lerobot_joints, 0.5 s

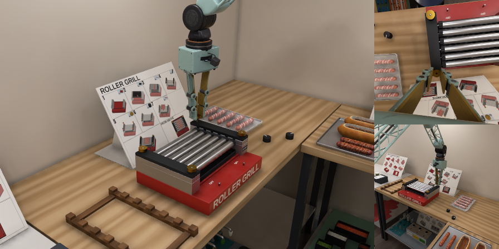R joints 0 48 86 0 46 -166, 912 5 154, 0 0 -100, 24 97 0, 25. Torso joints 178. Base. Camera 195 1043 688, 54 -73 -42, -80 -60 1
{"j1.pos": -0.4, "j2.pos": 48.1, "j3.pos": 85.9, "j4.pos": -0.2, "j5.pos": 46.1, "j6.pos": -165.7, "grip.pos": 14, "t1.pos": 178.4, "forward.pos": 0.0, "left.pos": 0.0, "turn_left.pos": 0.0}

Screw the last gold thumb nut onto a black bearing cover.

{"j1.pos": -0.4, "j2.pos": 48.5, "j3.pos": 86.1, "j4.pos": -0.2, "j5.pos": 45.4, "j6.pos": -165.7, "grip.pos": 0, "t1.pos": 178.4, "forward.pos": 0.0, "left.pos": 0.0, "turn_left.pos": 0.0}
